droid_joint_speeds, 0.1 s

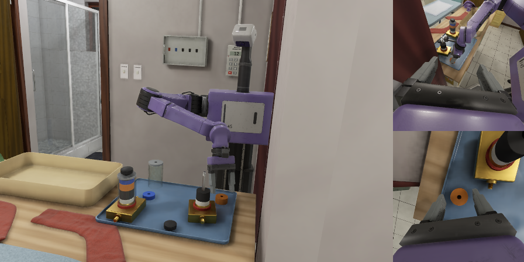R joints 104 39 67 115 -84 -73 -100, 497 -87 58, 33 12 -94, 34 -94 0, 64. L joints 163 82 43 133 -24 -57 158, 392 130 338, 26 -83 -49, -97 -24 -9, 94. Torso joints 784. Base. Camera 1495 -147 521, -97 -5 -24, -6 100 5

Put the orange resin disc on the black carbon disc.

[-0.07, -0.03, -0.04, -0.03, -0.10, 0.06, 0.01, 0.32, 0.00, 0.00, 0.00, -0.01, 0.00, 0.00, -0.01, 0.00, 0.000, 0.000, 0.000, 0.00]
